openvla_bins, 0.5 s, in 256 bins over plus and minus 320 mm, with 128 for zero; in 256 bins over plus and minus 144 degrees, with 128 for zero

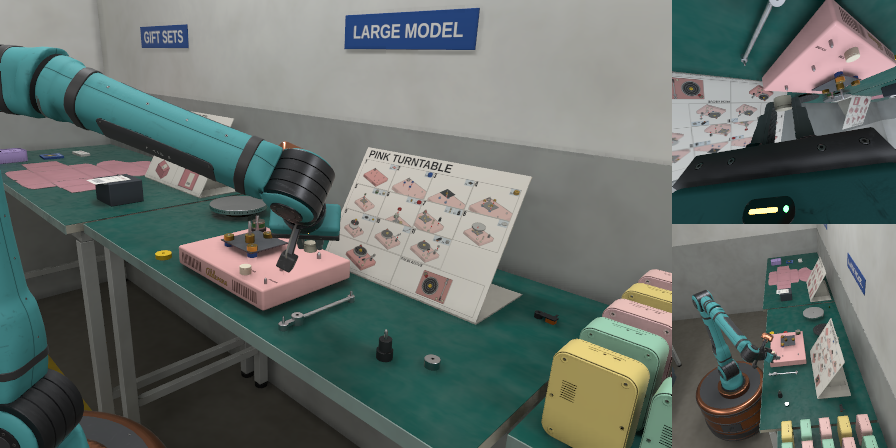R -46 33 906, 2 39 92, -100 -4 4, 22. Base. Camera 460, 3 -95 -30

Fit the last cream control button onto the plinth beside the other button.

101 141 142 128 128 128 1 128 128 128
